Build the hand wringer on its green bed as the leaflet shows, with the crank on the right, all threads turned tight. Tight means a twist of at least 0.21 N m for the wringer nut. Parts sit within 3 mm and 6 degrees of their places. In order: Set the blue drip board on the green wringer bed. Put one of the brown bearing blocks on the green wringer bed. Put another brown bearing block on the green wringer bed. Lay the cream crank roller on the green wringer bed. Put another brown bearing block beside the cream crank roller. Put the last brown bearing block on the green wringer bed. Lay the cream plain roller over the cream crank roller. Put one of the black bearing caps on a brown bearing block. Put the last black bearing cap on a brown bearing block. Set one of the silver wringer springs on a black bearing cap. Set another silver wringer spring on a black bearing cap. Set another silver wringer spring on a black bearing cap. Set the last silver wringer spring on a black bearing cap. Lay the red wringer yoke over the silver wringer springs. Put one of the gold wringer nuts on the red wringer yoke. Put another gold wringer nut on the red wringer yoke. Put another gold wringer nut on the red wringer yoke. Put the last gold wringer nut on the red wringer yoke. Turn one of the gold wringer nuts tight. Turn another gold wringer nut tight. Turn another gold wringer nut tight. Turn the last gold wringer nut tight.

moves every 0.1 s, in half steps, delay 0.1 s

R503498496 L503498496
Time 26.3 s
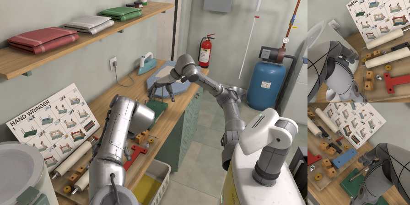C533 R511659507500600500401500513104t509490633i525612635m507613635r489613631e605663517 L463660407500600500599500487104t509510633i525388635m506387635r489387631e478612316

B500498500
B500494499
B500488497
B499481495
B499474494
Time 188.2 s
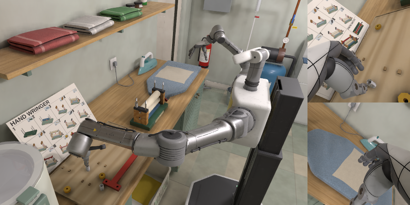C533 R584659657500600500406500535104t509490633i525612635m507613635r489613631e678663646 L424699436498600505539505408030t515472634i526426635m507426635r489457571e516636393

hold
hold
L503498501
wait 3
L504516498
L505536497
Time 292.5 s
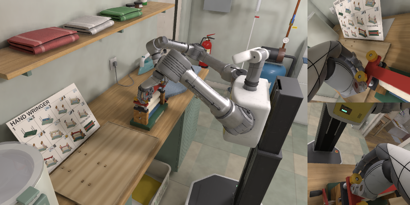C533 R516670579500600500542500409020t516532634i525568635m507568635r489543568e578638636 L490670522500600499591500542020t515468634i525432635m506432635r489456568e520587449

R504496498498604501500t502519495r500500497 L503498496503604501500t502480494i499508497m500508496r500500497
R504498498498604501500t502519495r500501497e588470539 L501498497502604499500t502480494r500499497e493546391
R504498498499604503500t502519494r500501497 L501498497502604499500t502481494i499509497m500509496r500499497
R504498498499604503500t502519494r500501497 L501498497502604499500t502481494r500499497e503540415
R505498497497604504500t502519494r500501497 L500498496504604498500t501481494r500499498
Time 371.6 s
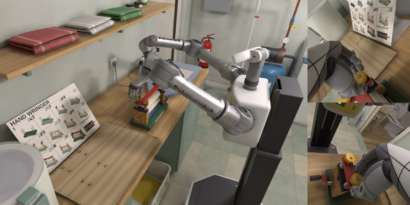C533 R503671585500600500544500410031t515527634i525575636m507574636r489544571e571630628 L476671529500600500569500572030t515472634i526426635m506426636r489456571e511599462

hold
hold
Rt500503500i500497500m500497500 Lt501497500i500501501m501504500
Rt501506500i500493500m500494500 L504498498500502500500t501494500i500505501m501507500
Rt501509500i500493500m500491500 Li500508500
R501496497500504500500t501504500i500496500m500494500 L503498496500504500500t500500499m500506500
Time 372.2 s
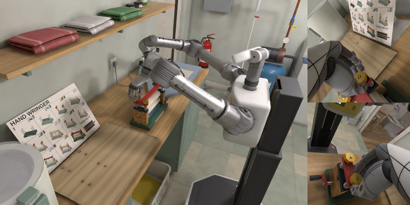C533 R502671585500600500544500410023t515531634i526571636m507571636r489544571e570630628 L476671529500600500570500572024t515470635i526429636m507430636r489456571e512599462

R502496499500508500500t500503499i500497499m500498499 L501498497500506500500t500498500i500504500m499503499
R502498499500512500500t501510497i499493498m500496497r500500498 L501498497500512500500t501490498i499503499m499505498
R504498498500528500500t501517495i498490497m500493496r500500497 L504498498500530500500t502482496i498505498m499507497r500500497
R504498498500550500500t501518494i498489496m500492496r500500497 L504498498500550500500t502478493i498508497m500509496
R504496498501578502500t502518494i498488496m500491497r500500497e563482544 L503498496501578502500t502479493r500500497
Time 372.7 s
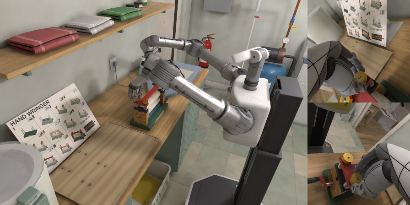C533 R502671585500600500529500404019t516533634i526570636m507568635r489544569e573630630 L476671529500600499580500560020t515469635i525432635m506432636r489456569e511599459

R504496498501600502500t501518494r500500497 L502498495503600501500t502479493i499510497m500510495r500500497
R504496498501612502500t501518494r500500497e591460545 L502498495502612499500t502480494m500510496r500500497e491528387
R504496498499614503500t501518494r500500497 L500498496502614499500t502480494r500500497
R503496496499610503500t502518494r500501497e575446517 L500498496502610499500t501480494r500499497e501536398
R503496496499604503500t502518494m499492497r500501497e557440502 L500498496503604501500t501480494r500499497
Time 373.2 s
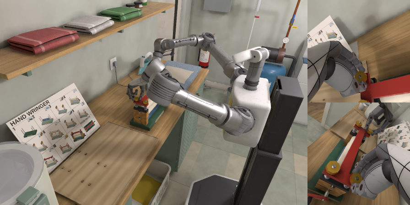C533 R503671585501600501442502418019t516533634i527569635m507568635r489544564e593621640 L476671528500600499597499474019t515468634i526433635m507432636r489456565e509603436

R503496496499600503500t502519494m499493497r500501497 L500498496503600501500t501480494r500499497
R503496496499600503500t502519494r500501498 L500498496504600498500t501480494
R502496495500598504500t502519494 L500498496504600498500t501480494r500499498
R502496495502598504500t502519494r500502499e475476477 L498496496502598499500t501480494
R502496495501598502500t502519494 L498496496502598499500t501480494r500499499e467574506
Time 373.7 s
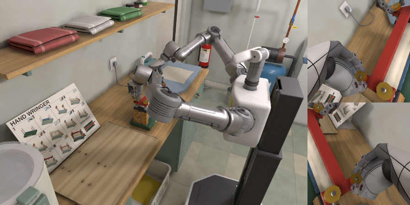C533 R503671585501600500400501493019t516533634i526568635m506567635r489545561e601610639 L476671528500600499540499408019t515468634i526432635m507432636r489454561e510611420

R500496496501604502500t502519494 L498498496502602499500t501480494e453598527
R499496494503610501500t502519494 L498498496501610497500t501480494
R499496494503614501500t502519494e413462421 L499498498501614497500t501481494
R497496495503616501500t502519494e413458408 L500498500501616497500t501482494i498512496
R498496496504616498500t502519494i498490497e418460399 L501498497499616498500t501482494
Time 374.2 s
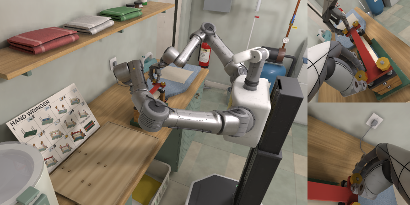C533 R503671585500600499437501578018t516533634i526568635m506567635r489547560e587602627 L476671528499600500449500414019t516467634i526431636m507432636r489454560e501628429

R498496496504610498500t502519494 L501498497499612498500t501482494e484516628
R498494496504588498500t502519494 L502498499499590498500t500482494
R498494496504560500500t502519494e460488442 L502496499497560499500t500483494
R498494496503530501500t501519494 L503496496496530500500t500482494
Rt501519494 Lt500484495i498511497
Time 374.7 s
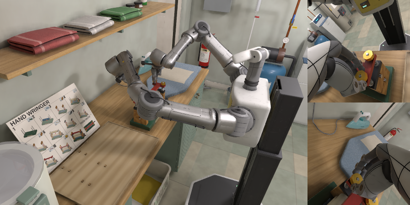C533 R503671585500600500508500600018t516533634i526568635m506567635r489547560e572595608 L476671528500600501404501473019t516467634i526431636m507432636r489454560e497633453

R498496496502502499500t501519494 L501496497498502501500t500482495i498512497
Rt501519494 Lt500482495
Rt501519494 Lt500482494
R501498497t501519494 Lt500482494
Rt501519494 Lt500482494
Rt501519494 Lt500482495i497512496
Rt501518494i498489497 Lt500482495
R501498497t501518494 Lt500482495
Rt501518494 Lt500482494
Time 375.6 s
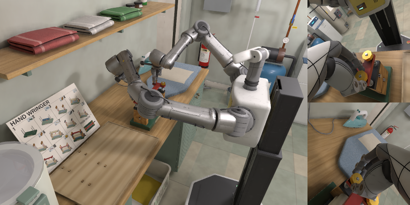C533 R503671585500600501509499600018t516533634i527568636m506568635r489547560e571595606 L476671528500600500403500476019t516467635i526431636m507432636r489454560e498633456

Rt501518494 Lt500482494
Rt501518494 Lt500482494
Rt501517495m501493498 Lt500483494
R501498497500494500500t500508498i499495499m500497499 L503498496500492500500t500492498i499506498m500505498
R499496498500482500500t500499500i500501500m499500500 L503498496500480500500t500500501i500499500m500500501
R499496498500462500500m499500500 L500498496500460500500t500501500m500499500
R499498498500438500500m500501500 L500500496500438500500i500499500
R501498497498416501500t500500499i500501500 L503500496501414502500t500500499i500499500m500500499e508490408
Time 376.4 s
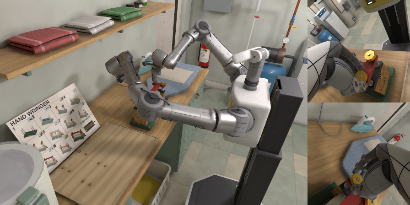C533 R503671585500600501491499600022t515531634i527570636m505569635r489547560e573595609 L476671528500600499409500458023t515469635i526429636m507429637r489454560e497633451

R502498499498400501500t500499500i500502500m501501499e560520575 L503498496503398501500t500501500i500499500m500500499
R504498500500392500500t499496500i500505500m500503499 L503496496503390501500t499504500i500495500m500496499r500501501
R505498502500390500500t499496500m500504499 L504496498503390501500t499505500i499495499m500496499r500502505e530460407
R504498503498392501500 L504498500503390501500i499497499r500503507
R504498503496394502500t500499500r500499502e569538563 L504498500504392500500t500501500i500500499m500500499r500502508
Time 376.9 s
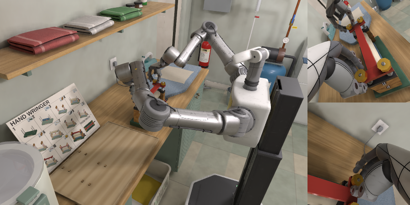C533 R503670584501600502416500554030t515528634i527574636m506574635r489547560e588600627 L476671527500600498477498403032t515472634i525424636m507425636r489455563e502626427

R504500503496396502500r500498506 L504498500505396502500i500502500m500501500r500501506
R502500504497398499500i499500500m501500501r500497507 L507498501504398503500r500500504
R500498504497402499500r500498507 L507498501503400501500
R499496503496404502500r500499505 L504498503503402501500e501472529
R498498501496404502500e480562522 L504498503504402503500
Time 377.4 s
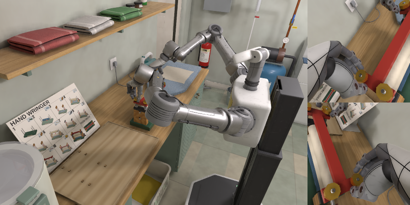C533 R503671585501600502406501467031t515527634i526575636m507575635r489544568e602607638 L476671527501600499563498423031t515473634i525425635m507426636r489457571e508614420

R500498500497400499500r500500502e453582518 L504498503501398502500
R503500501498392496500 L504500503501392502500
R501498497498390496500 L504498503499390503500
R502498495496390497500 L504498500498390501500e499470614
R502498495498388496500 L503498501498390501500
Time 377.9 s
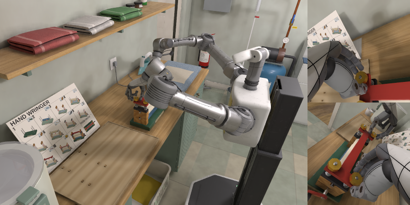C533 R503671586499600501470501405031t515527634i526575636m507574636r489544571e591623640 L476671528500600501600500504031t515473634i525425635m507426636r489457571e507607436

R502498495498392496500e399530438 L503498501498394501500
R502498495500414496500 L504498500498416501500e510486592
R502498495501442497500 L504498498498442501500e521474570
R503496494501470497500 L505496497498470501500
hold
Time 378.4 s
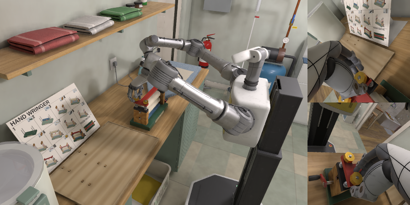C533 R502671585499600500542500409031t515527634i526575636m507574636r489544571e572629629 L476671528500600501572500570031t515473634i525425635m507426636r489457571e510601459

hold
R501500497502500499500
hold
hold
Rt500503501i500495500m500496500 Lt501496500i500503500m500504500
R504498498500502500500t501506501i500492500m500493500 Lt501492500i500507500m500508500
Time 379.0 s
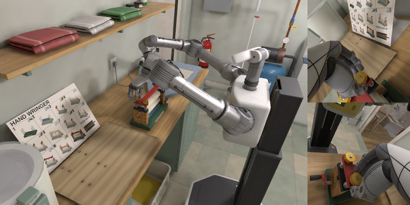C533 R502671585500600500544500410031t515527634i526575636m507574636r489544571e570630628 L476671528500600500570500571031t515473634i525425635m507426636r489457571e511600461

Rt501509500i500494500m500490500 L502500499t501495500i500510500
R503498496500504500500t501506500i500498500m500494500 L502500499500504500500t500500499i500505500m500506500
R501498497500506500500t501505499i499496499m500498499 L502500499500508500500t501495498i500501499m499503498
R502498499500512500500t501512496i499493498m500496497r500500498 L502500499500512500500t501487497i499503498m499506497r500500498
R504498498501530502500t502516495i499491497m500494496r500500497 L502498499500528500500t502480495i499506498m499508496r500500497
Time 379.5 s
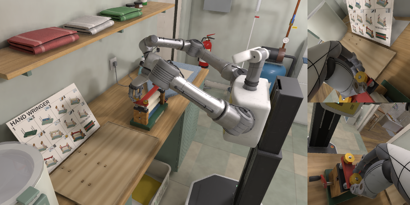C533 R502671585500600500541500409022t515531635i526569636m507568637r489544571e571629628 L476671528500600500572500569022t515470634i526432636m507431636r489457571e511600460

R504498498501550502500t501515496r500500497 L502498499500550500500t502480494i499508497m500510496r500500497
R504498498500578500500t502516495i498490497m499492497r500500497e561484543 L503498496502578499500t502481494r500500497e493506427
R504496498500600500500t502518494m499491497r500500497 L502498495502600499500t501481494i499507498r500500497
R504496498501612502500t502520494i498489497r500500497 L502498495503612501500t501481494r500500497
R504496498499614503500t502521494r500500497e587454533 L500498496503612501500t501481494r500499497e496536389
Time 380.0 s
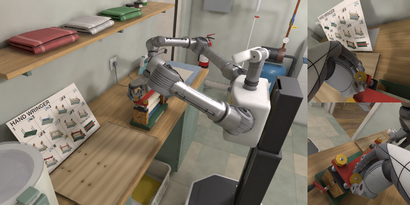C533 R503671585501600501488502401020t515532634i526568636m507568635r489544567e584626637 L476671529501600499597500523019t516467634i526433635m507431635r489457566e510601446

R504496498497608504500t502521494r500501497 L500498496502608499500t501482494r500499497
R504498498499604503500t502521494r500501497e560438502 L500498496502604499500t501481494r500499497
R503498496499600503500t502521494r500501497 L500498496502600499500t501482494
R504496495500598504500t502521494r500501498 L500498496504598498500t501482494r500499498
R503498494500598504500t502521494 L498498496504598498500t501482495
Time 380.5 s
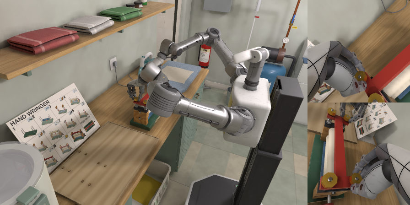C533 R503671585502600501412502452019t515532635i526568636m507567635r489545562e601612640 L477671528500600498575499434019t516467634i526432635m507431636r489455562e509609423

R502498495501600502500t502521494r500502499e472476476 L496498497504598498500t501482495r500499499
R502498495501602502500t502521493 L496498497502600499500t501482495r500499499
R499498494503604501500t502521493m500491496 L496498497502604499500t501482494
R499498494503606501500t502520493e424464436 L497498499501608497500t501482494
R499496494503612501500t502521493 L497498499501612497500t501482494
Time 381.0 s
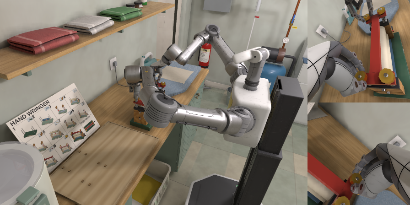C533 R503671585500600499408501538019t516532635i526568636m507568635r489547560e594606634 L476671528499600499495499400019t516467634i526432635m507431635r489454560e506619422

R499496494503614501500t502521494e416460409 L497498499501612497500t501482495i498508498
R497496495502614499500t502521494e418460400 L500498500499614498500t501483495
R497496495504610498500t502521494 L500498500499610498500t501483494i498509497
R498496496504588498500t502521494 L501498502499588498500t500484495m500512495
R498496496503560501500t502521493 L501498502497560499500t500483494
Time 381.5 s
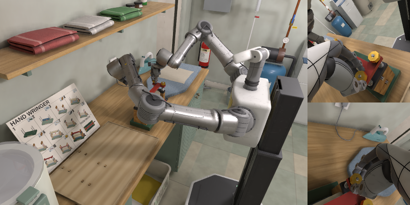C533 R503671585500600499482501598020t515532635i526568636m507568635r489547560e576597614 L476671528499600501414500449019t516466634i526431635m507430636r489454560e498631445

R498496496503532501500t502521493 L503496501497532499500t500484495
Rt502521493 Lt500484495
Rt501521494 Lt500483495
Rt501520493 Lt500483495
R502498499t501520493 Lt500483495
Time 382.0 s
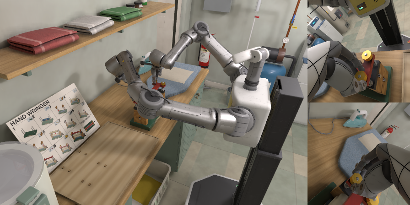C533 R503671585500600500510500600019t516532635i526568636m507568635r489547560e571596608 L476671528500600501403500475019t516466634i526432635m507430636r489454560e498632455

Rt501520493 Lt500483495
Rt501520494 Lt500483495
Rt501520494 Lt500483494
R502498499t501520494 Lt500483494
Rt501520494 Lt500483495
Rt501520494 Lt500483495
Rt501520494 Lt500483495
Rt501520494m500491497 Lt500484495m499511496
R500498500500494500500t500509498i499495499m500496499 L502498499500494500500t500492498i499504499m500505498
R499498498500482500500t500499500i500501500m499500500 L502498499500482500500t500501500i500499500m501500500
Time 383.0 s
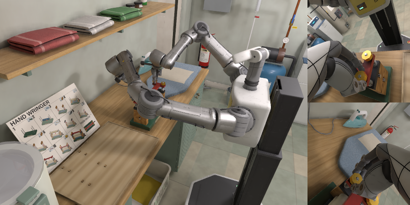C533 R503671585500600501510499600019t516532634i526568636m507568635r489547560e571596608 L476671528500600500403500475019t516466634i526432635m507430636r489454560e498632455

R499498498500462500500m500501500 L502498499498462501500m500499500
R499498498500438500500i500501500 L502498499498438501500i500499500
R502498499500416500500t500499500m500501500 L501498497500416500500t500501500m500499500e507488415
R504498498498402501500t500499500i500502500 L503498496503400501500i499500500
R504498500497394499500t499495500i500505500m500504499r500499501e570528581 L503496496503392501500t499504500i500497500m500496500e524468395
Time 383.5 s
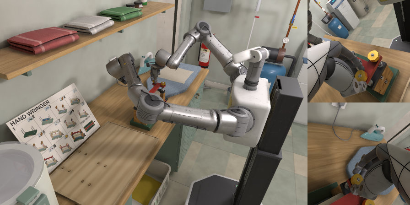C533 R502671585500600501468499595024t515530635i526570636m507571636r489547560e577598616 L476671528500600499421499438023t515468634i526429636m507429636r489454560e498631443

R505498502498390501500t499496500m500505499r500498505 L504496498503390501500
R505498502498392501500m500504499r500497507 L504496498503392501500i500497499
R504500503498396501500t500500499m500501500r500497507e568536561 L504498500503396501500e537444445
R502498504498400501500r500499506 L504498500503398501500t500501500i499500500r500502505
R502498504496402500500t500501500 L506498499504400503500m500501500r500503507
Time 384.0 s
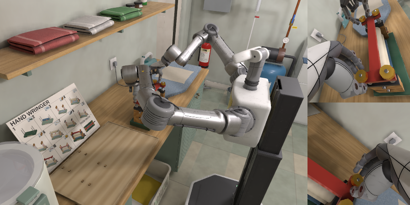C533 R503671584501600502404500529032t515526634i526575636m507575635r489544567e595605634 L476671528500600498505498400031t515472634i526425635m507425636r489454560e506619421

R502498504496402500500i499500499m500499500 L506498499504402503500r500502508
R501498502496404502500r500500501 L505500502503404501500r500501506
R497498499498404501500e482554518 L503500501501402502500r500500504e496476547
R498498501497400499500e458576515 L501500502499398503500
R501500502496394497500 L501498502499394503500r500500501
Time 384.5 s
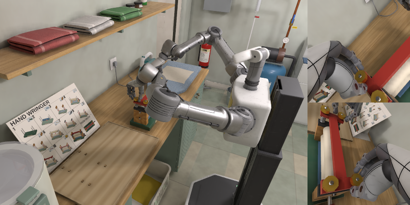C533 R503671585500600502416501446031t515527634i525574635m507574635r489544571e601613641 L476671528501600500580499439031t515473634i525426635m507426636r489457570e509610423

R502498499496392497500 L501498502498390501500r500500501e496466604
R502498495498390496500 L503498501498390501500
R503498494498390496500 L504496498496390502500
R502498495498392496500e399532440 L504496498496392502500e504486615
R502498495500414496500 L502496499496412502500
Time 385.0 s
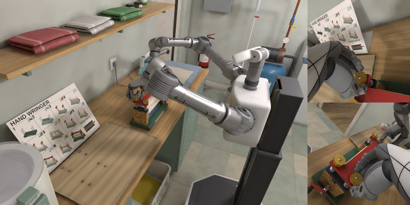C533 R503671586499600501496501400031t515527634i525575635m507574635r489544571e583628637 L476671528501600501595499530031t515473634i525426635m507426636r489457571e508603447

R501496493501438497500 L504498498496438502500
R503496494501468497500 L504498498498468501500
R504498495501488497500
hold
R503498496
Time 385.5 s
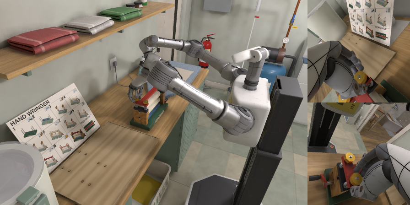C533 R503671585500600500542500409031t515527634i525575635m507574635r489544571e571631629 L476671529500600501571500570031t515473634i525426635m507426636r489457571e510601460

Rt500502500m500499500 L501498497t500499500i500501500m500503499
Rt501505500i500496500m500496500 Lt501495500i500505500m500506499
Rt501508500i500493500m500492500 Lt501492500i500508500
R503498496502502499500t501505500i500490500m500490500 L503498496499502498500t501495500i500507500m500505500
R501498497502504499500t500500499i500501500m500498500 Lt500501500i500505500m499500500
